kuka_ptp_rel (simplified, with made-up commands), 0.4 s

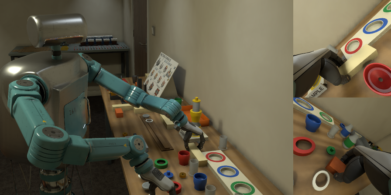R joints 84 50 -99 102 38 -64 84, 556 -269 29, -1 0 -100, 96 -26 -1, 35, tips 15 21 124, 21 70 125, 4 71 125. L joints 62 15 -58 74 16 -85 70, 629 143 30, 0 0 -100, -90 -43 0, 34, tips 15 -22 124, 21 -71 125, 4 -71 125. Torso joints 291. Base. Camera 689 -1108 699, -20 92 -32, 98 21 -1

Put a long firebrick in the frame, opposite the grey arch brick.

R: PTP_REL {A1 4.10, A2 4.80, A3 1.82, A4 9.94, A5 3.30, A6 -6.47, A7 -0.24}
R: GRIP(19.6)
R: SET_index({index_x -0.5, index_y -1.1, index_z -0.2})
R: SET_middle({middle_x -0.1, middle_y -1.1, middle_z -0.2})
L: PTP_REL {A1 3.19, A2 2.38, A3 1.18, A4 8.48, A5 3.35, A6 -8.59, A7 -0.27}
L: GRIP(19.7)
